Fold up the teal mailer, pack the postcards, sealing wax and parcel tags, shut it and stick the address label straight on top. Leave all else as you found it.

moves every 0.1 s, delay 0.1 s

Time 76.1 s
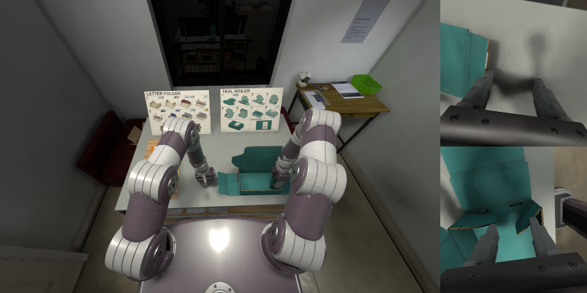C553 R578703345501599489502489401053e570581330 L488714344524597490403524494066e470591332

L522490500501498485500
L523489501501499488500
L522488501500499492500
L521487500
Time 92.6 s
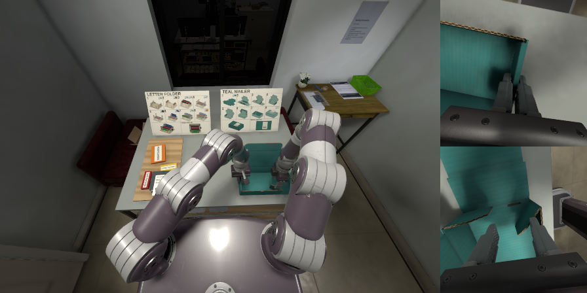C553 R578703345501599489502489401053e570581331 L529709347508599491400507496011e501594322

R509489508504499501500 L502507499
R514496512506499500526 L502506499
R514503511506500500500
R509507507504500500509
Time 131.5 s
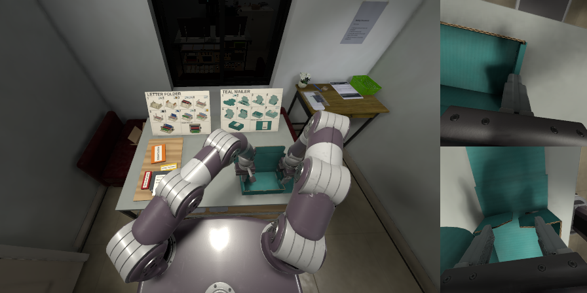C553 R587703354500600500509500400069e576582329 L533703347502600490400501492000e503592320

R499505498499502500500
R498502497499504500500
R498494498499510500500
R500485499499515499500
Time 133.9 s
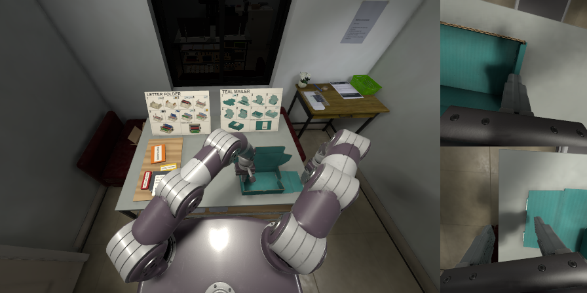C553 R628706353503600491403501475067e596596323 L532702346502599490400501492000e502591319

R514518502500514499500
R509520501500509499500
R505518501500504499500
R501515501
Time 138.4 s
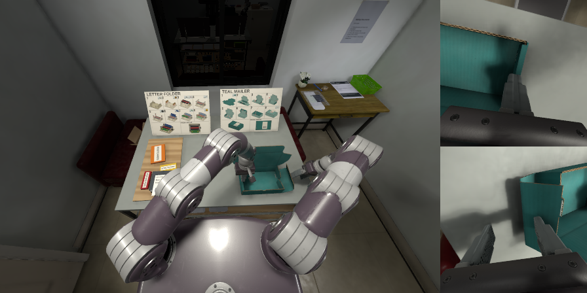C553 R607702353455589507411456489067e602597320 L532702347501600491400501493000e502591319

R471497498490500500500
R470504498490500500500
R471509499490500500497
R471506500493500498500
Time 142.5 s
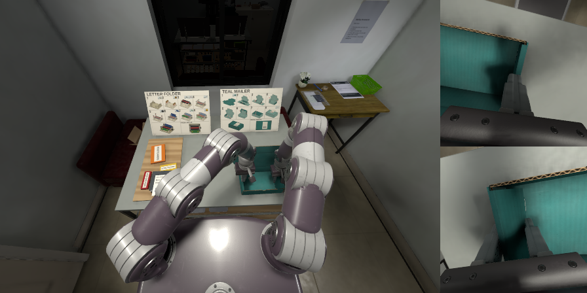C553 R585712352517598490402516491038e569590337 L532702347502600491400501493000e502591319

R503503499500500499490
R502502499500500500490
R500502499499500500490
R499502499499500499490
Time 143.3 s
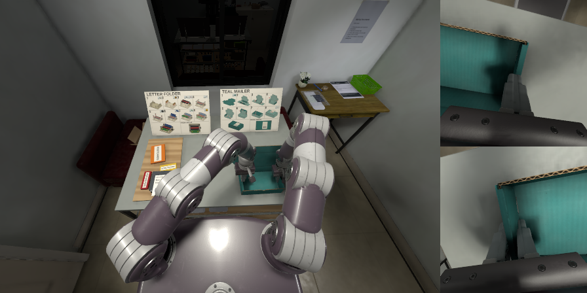C553 R587712352516598491402516492016e570591336 L532702346501600491400501493000e502591319

hold
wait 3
R499502499500499497510
R499502499500499497508
hold
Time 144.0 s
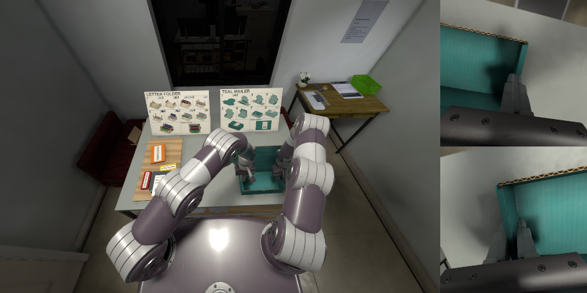C553 R587712352516598490402515492024e570591336 L532702346501600491400501493000e502591319

hold
R500496502500500501497
R498490502500501504500
R497485500499501507500
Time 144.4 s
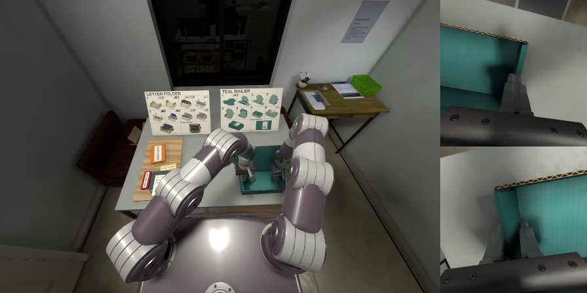C553 R587712352517598490402516491022e570591336 L532702346502600491400501493000e502591319

R498483499499501508500
R499487500500501506500
R499493500
hold
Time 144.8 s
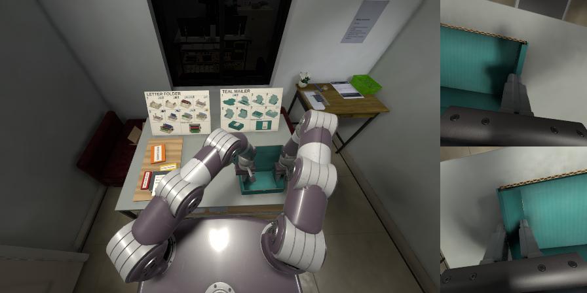C553 R586707352506599489400506493022e573586334 L532702347502600491400501493000e502591319

R500499500500500500500
R501500500500500500478
R501500500
hold
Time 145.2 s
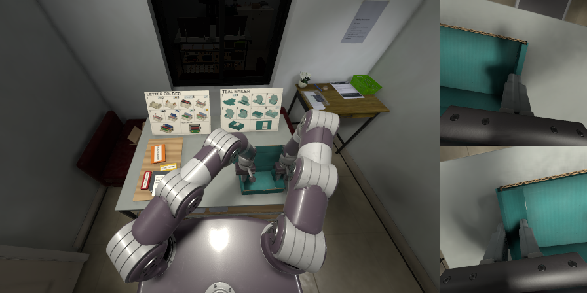C553 R586706352506599489400505492016e573585334 L532702347502600491400501493000e502591319

hold
hold
hold
hold
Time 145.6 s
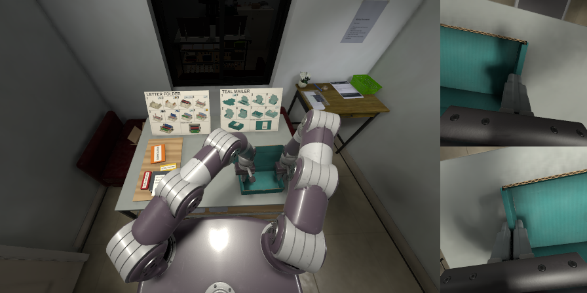C553 R586706352505599490400504492008e573585334 L532702346501600491400501493000e502591319

hold
R498501499
R498503499
R498505499
R499508499
R499511499
R499514499
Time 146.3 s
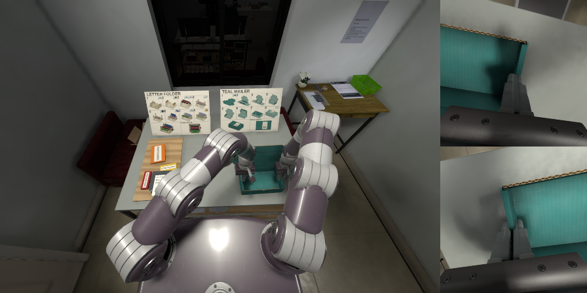C553 R586706352505599490400504492008e574586335 L532702347502600491400501493000e502591319

R499515499
R499517499500500499504
hold
R499516499
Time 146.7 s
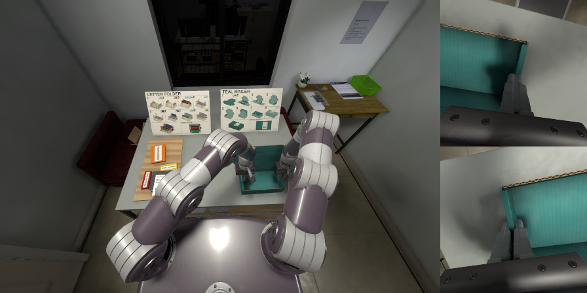C553 R587707353505599490400504492010e574586335 L532702348502600492400502493000e503591320

hold
R499515499
hold
R499515498498500500504
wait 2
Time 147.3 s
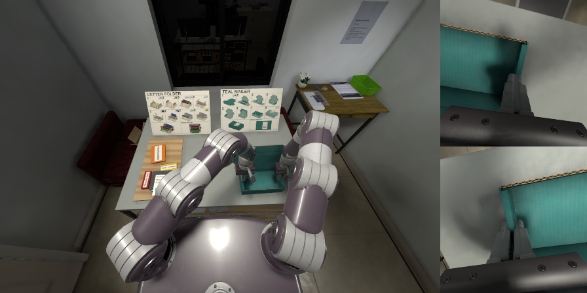C553 R587707353506599491400505493010e575587335 L533702348502600492400502493000e503591320

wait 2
R499515498498500502500
R499515498498501504500
R499516498497501506500
R498516498497501508500
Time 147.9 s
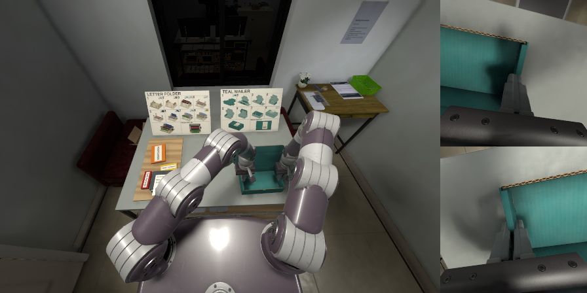C553 R587707353503600491400502493010e576587335 L533702347502600492400502493000e503591320

R498517498497501508500
R498517498497502507500
R498517498498502506500
R498517498498501504490
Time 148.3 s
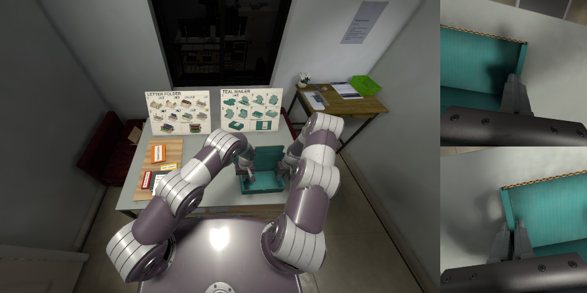C553 R586707353494599490400494493011e579588335 L533702348502600492400502493000e503591320

hold
hold
hold
L500507498
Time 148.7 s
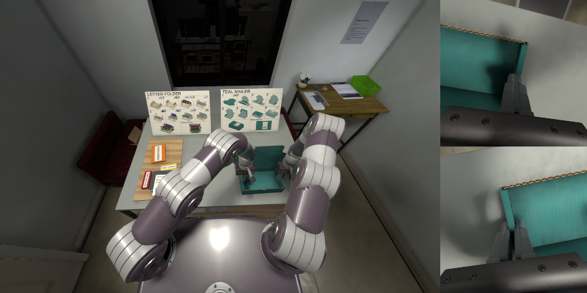C553 R586708353493599490401492493011e579588334 L533702348502600492400502493000e503591320

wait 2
R499514498
R499511498
R499507498
R499505498498502502511
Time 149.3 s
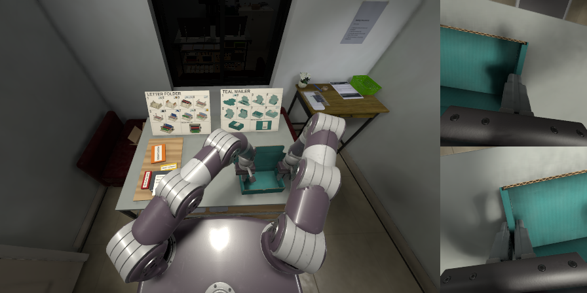C553 R586707353493599490401492493011e579588334 L533702347502600492400502493000e503591320

R499504498
R499504498498501502500
hold
hold
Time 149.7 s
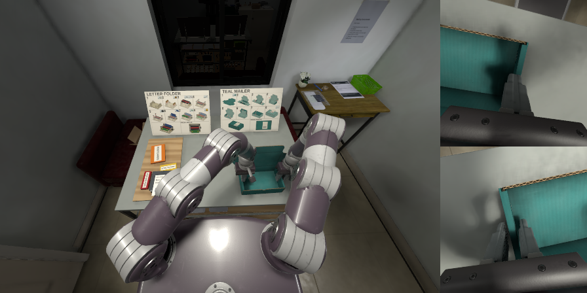C553 R585708352491599489401490494022e579588333 L532702346502600491400501493000e502591319

hold
R500497500500500499500
R500492500500500498503
R500484500500500496500
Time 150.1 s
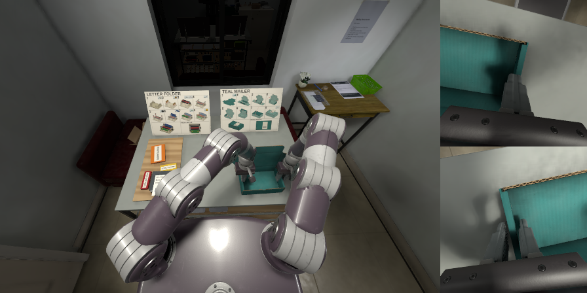C553 R586708352492599489401491494022e579588333 L532702346501600491400501493000e502591319

R500478500500499495500
R500480500500499495500
R500485500500500496500
R500492500500500498500
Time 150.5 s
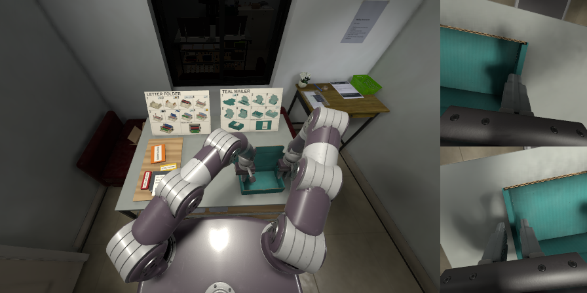C553 R586700352499599489400498493025e576581332 L532702347502600491400501493000e503591319

hold
hold
R500500499500500500475
hold
R499500500
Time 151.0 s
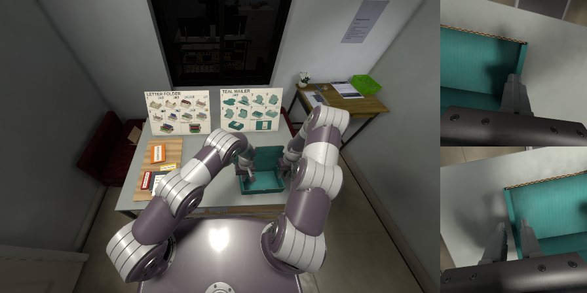C553 R586699352500599489400499493020e575579331 L532702346501600491400501493000e502591319

R499500500
hold
R499502499
R499505499
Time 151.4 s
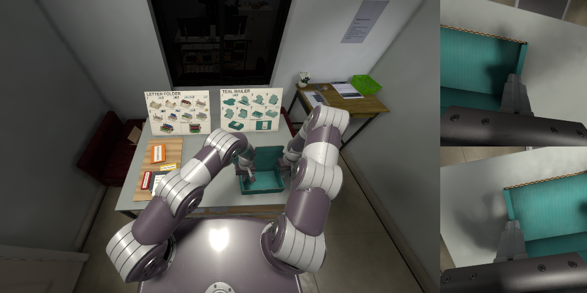C553 R586699352500599489400499493000e575579331 L532702346502600491400501493000e502591319

R499507500
R499508500
R499508500
R499511500
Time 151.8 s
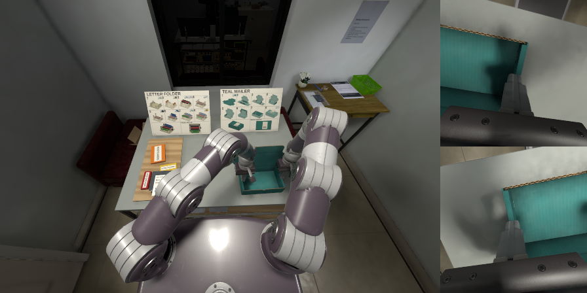C553 R586700352500599489400499493000e575581332 L532702347502600491400501493000e503591319

R500512500
R500512500
hold
hold
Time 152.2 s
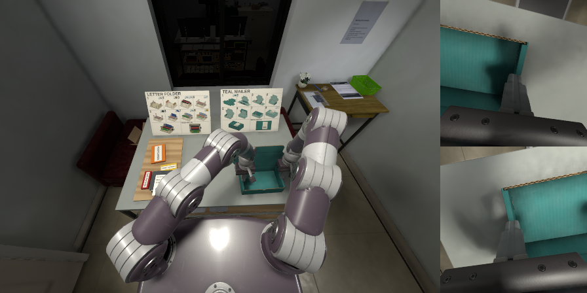C553 R586701353500599490400499493000e576581333 L533702347502600492400502493000e503591320

hold
R501509500500497501500 L500498498
R501506500501494501500 L498489498
R502500500502489502500 L488478498500499500500
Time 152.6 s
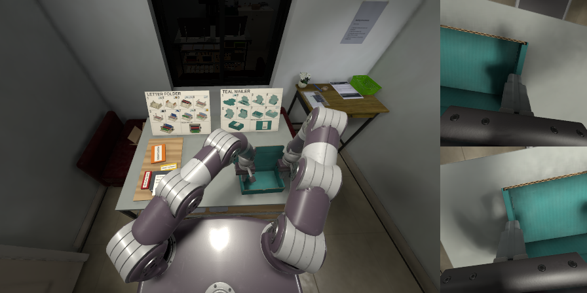C553 R586701352500600490400499492000e576581332 L532702347502600491400501493000e503591319

R502493500503484502500 L475472496502498500500
R502486498504482502500 L461479494503498500500
R501482497505482502500 L450488492504498501510
R503483497506482502500 L446494495504497501507
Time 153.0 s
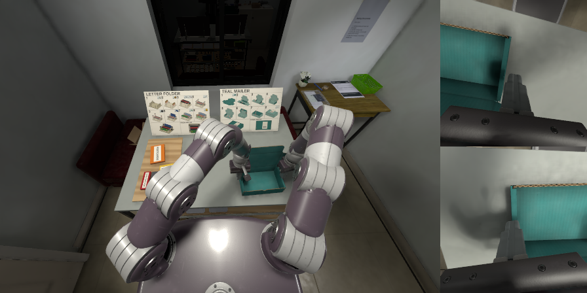C553 R586698351498600494404497471000e575577328 L522693344502600494400502491000e495578316

R506486498506482502500 L446496500504497501500
R509488497505482502500 L447497507504497501505
R511489496504482502500 L447498513504498501514
R512490495504482502500 L449499518503498502500
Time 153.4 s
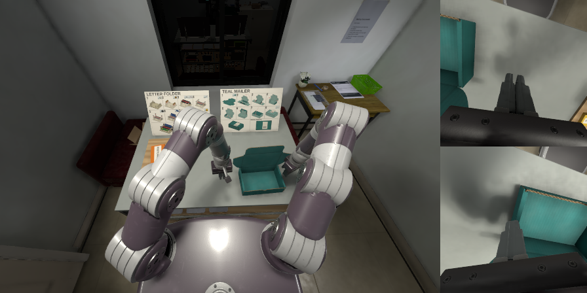C553 R589692351495600502415497447000e579572324 L500691345502600500401502487009e484571319

R512491494505481502500 L449500521503498502509
R512492494505482503500 L450501522
R513492494505482503500 L450501524502499501509
R514491495505482502500 L452501525503498501500
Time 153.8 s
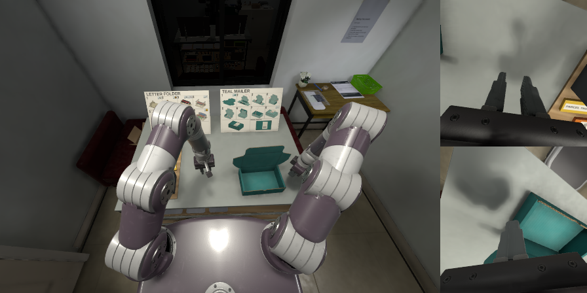C553 R595688349490599507433499426000e583569319 L480691353501600503401501485027e471570323

R514491495505481502500 L452500525503498501509
R513492494505481502500 L452500526503498501500
R513492494505482502500 L451501526502499501509
R513491495505482502500 L451500526502499501500
